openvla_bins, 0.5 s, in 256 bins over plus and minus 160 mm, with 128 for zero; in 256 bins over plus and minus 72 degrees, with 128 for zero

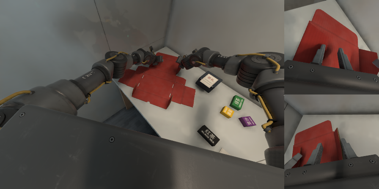R 321 -264 778, 15 -30 94, 90 43 0, 51. L 159 -304 848, 53 -21 82, 85 10 -52, 36. Base. Camera 605, 0 -51 -86

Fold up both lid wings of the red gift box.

110 124 136 133 118 134 79 128 128 128 128 128 128 84 128 128 128
